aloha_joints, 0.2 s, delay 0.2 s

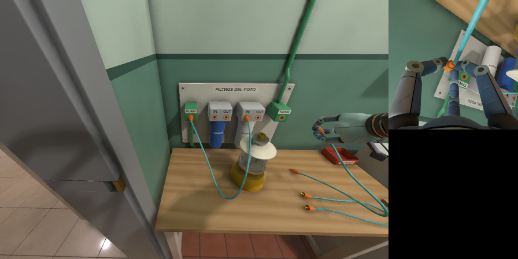R joints 43 -7 102 58 47 -161, 511 -229 250, 76 2 -65, -2 100 1, 11, tips 0 -20 145, 5 7 145, -10 8 147. Torso joints 21. Base. Camera 111 213 523, 82 3 -57, 4 -100 0
[0.755, -0.117, 1.779, 1.020, 0.829, -2.815, 0.08, 0.000, -0.020, 0.145, 0.005, 0.007, 0.145, -0.010, 0.008, 0.147, 0.021, 0.000, 0.000, 0.000]

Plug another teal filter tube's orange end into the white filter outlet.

[0.494, -0.187, 1.887, 0.901, 0.591, -2.634, 0.00, 0.000, -0.007, 0.140, 0.000, -0.005, 0.140, -0.008, 0.005, 0.147, 0.021, 0.000, 0.000, 0.000]
